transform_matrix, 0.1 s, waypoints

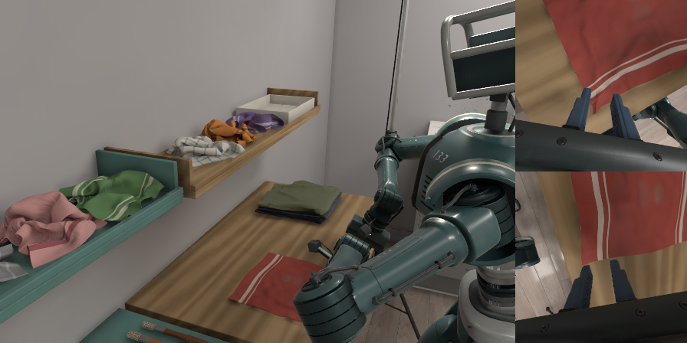R 310 -131 859, 39 6 -92, 92 4 39, 27. L 333 109 861, 33 -26 -91, -64 -77 -1, 29. Base. Camera 138 973 1509, 37 -87 -33, -92 -39 1
right matrix: -0.064 0.918 0.392 0.310 0.997 0.042 0.064 -0.131 0.043 0.395 -0.918 0.859; gripper: 0.027
left matrix: 0.699 -0.636 0.327 0.333 -0.579 -0.772 -0.263 0.109 0.419 -0.005 -0.908 0.861; gripper: 0.029
base: 0.000 0.000 0.000

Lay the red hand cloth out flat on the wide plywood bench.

right matrix: -0.063 0.921 0.383 0.331 0.997 0.040 0.068 -0.131 0.047 0.386 -0.921 0.868; gripper: 0.031
left matrix: 0.623 -0.737 0.260 0.350 -0.684 -0.675 -0.277 0.111 0.380 -0.005 -0.925 0.867; gripper: 0.032
